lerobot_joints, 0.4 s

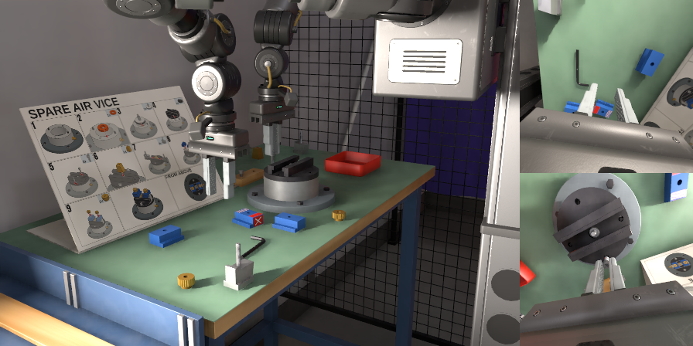R joints 107 -4 -130 107 -46 5 -145, 439 -37 117, 0 0 -100, 32 95 0, 12. L joints 96 40 -119 128 -67 -12 -101, 395 270 107, 1 0 -100, 99 -10 1, 32. Torso joints 837. Base. Camera -156 1120 427, 46 -84 -27, -88 -47 -2
{"right_j1.pos": 106.6, "right_j2.pos": -3.8, "right_j3.pos": -130.3, "right_j4.pos": 107.0, "right_j5.pos": -46.4, "right_j6.pos": 4.8, "right_j7.pos": -144.7, "right_grip.pos": 11, "left_j1.pos": 95.8, "left_j2.pos": 39.8, "left_j3.pos": -119.3, "left_j4.pos": 127.9, "left_j5.pos": -66.8, "left_j6.pos": -12.1, "left_j7.pos": -101.2, "left_grip.pos": 30, "t1.pos": 836.6, "forward.pos": 0.0, "left.pos": 0.0, "turn_left.pos": 0.0}

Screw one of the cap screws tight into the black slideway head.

{"right_j1.pos": 105.3, "right_j2.pos": -4.1, "right_j3.pos": -131.0, "right_j4.pos": 106.3, "right_j5.pos": -46.1, "right_j6.pos": 3.9, "right_j7.pos": -145.2, "right_grip.pos": 0, "left_j1.pos": 95.8, "left_j2.pos": 39.8, "left_j3.pos": -119.3, "left_j4.pos": 127.9, "left_j5.pos": -66.8, "left_j6.pos": -12.1, "left_j7.pos": -101.3, "left_grip.pos": 30, "t1.pos": 836.6, "forward.pos": 0.0, "left.pos": 0.0, "turn_left.pos": 0.0}
